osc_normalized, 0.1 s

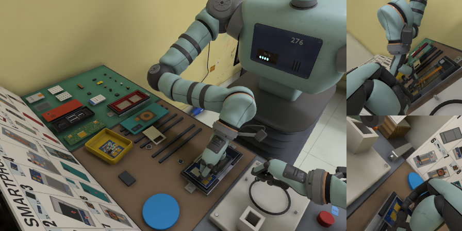R 475 25 30, 5 0 -100, 100 -1 5, 1, tips 15 29 90, 15 49 92, 6 37 56. L 437 135 81, 2 -44 -90, -16 88 -44, 0, tips 18 -37 67, 15 -40 105, 5 -37 62. Base. Camera 804 197 537, -56 -52 -64, -69 73 1

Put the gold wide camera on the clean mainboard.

[0.003, -0.005, -0.025, 0.000, 0.000, 0.000, 1.00, 0.000, 0.000, 0.000, 0.000, 0.000, 0.000, 0.000, 0.000, 0.000, 0.000, 0.000, 0.000, 0.000, 0.000, 0.000, 1.00, 0.000, 0.000, 0.000, 0.000, 0.000, 0.000, 0.000, 0.000, 0.000, 0.000, 0.000, 0.000]
